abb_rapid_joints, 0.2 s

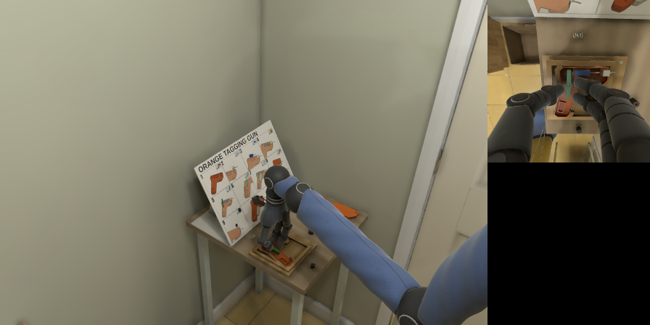R joints 11 6 34 89 -7 -101 83, 647 -609 54, 2 -2 -100, -36 -93 1, 15, tips 0 -19 177, 15 18 179, -15 18 178. Torso joints 931. Base. Camera 372 378 1056, 30 -78 -56, -94 -35 -1
MoveAbsJ [11.4,6.5,34.0,89.5,-6.9,-100.8,83.2], vmax, fine, tool0;
g_MoveTo 15.2;
Set_thumb [0.0,-19.4,177.1];
Set_index [15.2,18.5,178.6];
Set_middle [-15.2,18.3,178.4];
Set_torso [930.7];
Set_base [0.0,0.0,0.0];

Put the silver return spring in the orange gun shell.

MoveAbsJ [11.7,6.5,34.0,90.7,-6.7,-102.5,82.9], vmax, fine, tool0;
g_MoveTo 15.4;
Set_thumb [0.0,-19.3,177.1];
Set_index [15.2,18.1,178.7];
Set_middle [-15.2,17.9,178.4];
